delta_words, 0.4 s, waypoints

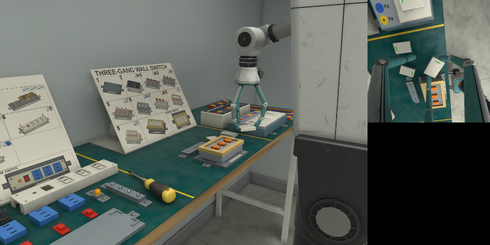R 216 284 992, 0 100 0, 24 0 -97, 69, tips 0 -47 199, 33 19 200, -33 20 200. Base. Camera 359, 0 27 96, 100 -1 0

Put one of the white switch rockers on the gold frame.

R left 45 up 9 near 60 ccw 49 close 15t500499500i490499499m510499499 B500500500
